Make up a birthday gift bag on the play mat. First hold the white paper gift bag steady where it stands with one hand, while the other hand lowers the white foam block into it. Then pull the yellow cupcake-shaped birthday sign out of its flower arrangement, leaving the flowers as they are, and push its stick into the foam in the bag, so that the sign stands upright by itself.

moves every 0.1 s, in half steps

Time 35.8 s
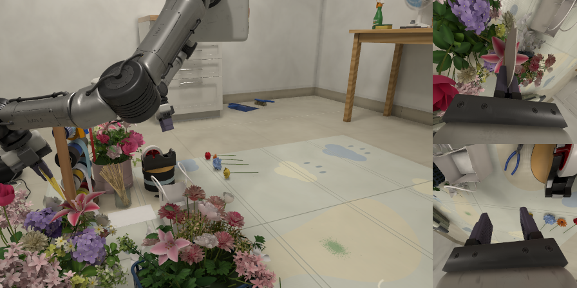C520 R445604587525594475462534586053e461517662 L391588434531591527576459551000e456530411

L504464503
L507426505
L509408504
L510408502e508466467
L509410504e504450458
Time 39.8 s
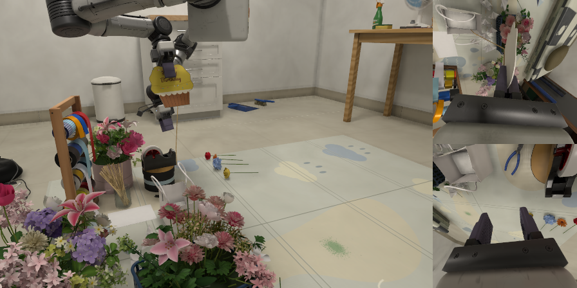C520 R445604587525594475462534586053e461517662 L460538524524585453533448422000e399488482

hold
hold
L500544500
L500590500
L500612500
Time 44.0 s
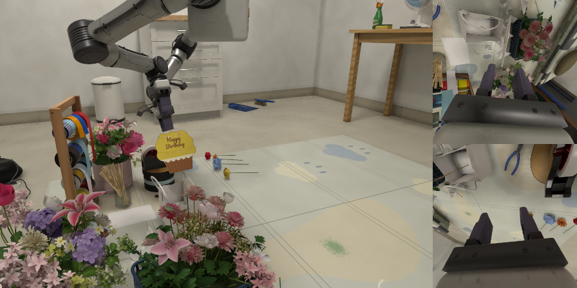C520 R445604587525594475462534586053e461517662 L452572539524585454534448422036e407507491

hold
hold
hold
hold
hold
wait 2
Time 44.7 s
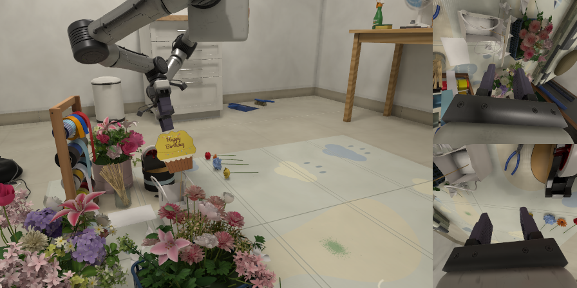C520 R445604587525594475462534586053e461517662 L452572539524585454534448422036e407507491

L498500500
hold
hold
hold
hold
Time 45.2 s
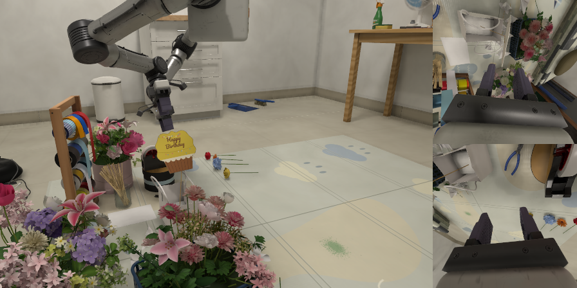C520 R445604587525594475462534586053e461517662 L452572539524585454534448422036e407507491

hold
hold
hold
hold
hold
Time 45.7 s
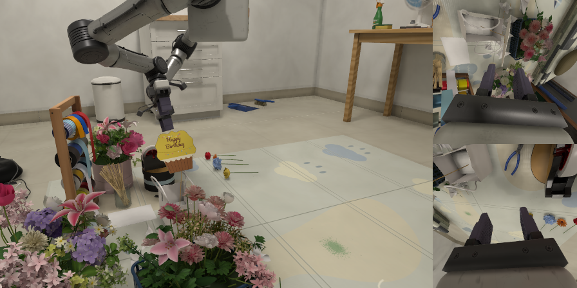C520 R445604587525594475462534586053e461517662 L452572539524585454534448422036e407507491

done
